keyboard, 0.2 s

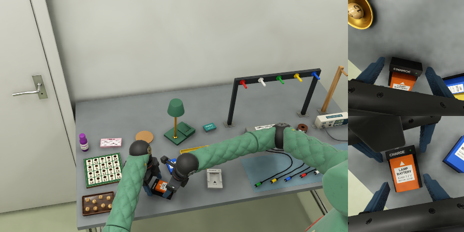R 1 1299 903, -32 94 13, 38 0 93, 73. L -64 1318 931, 26 96 -10, 38 0 93, 88. Camera 1341, 1 70 72, 100 -2 0

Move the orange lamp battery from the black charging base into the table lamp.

R> f1 w1 L> f1
